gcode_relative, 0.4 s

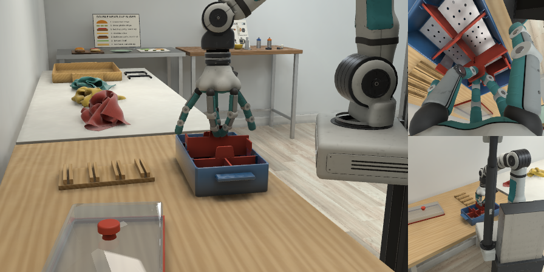R 390 127 988, -4 8 -100, -41 91 9, 2, tips 0 -6 145, 90 -29 145, 6 8 147, -6 8 148, -90 -29 145. Base. Camera 196 1197 1262, 20 -94 -26, -98 -21 0

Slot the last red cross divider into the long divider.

G91 G1 X1.7 Y1.3 Z-25.9 A-0.3 B0.9 C0.0 S0.0
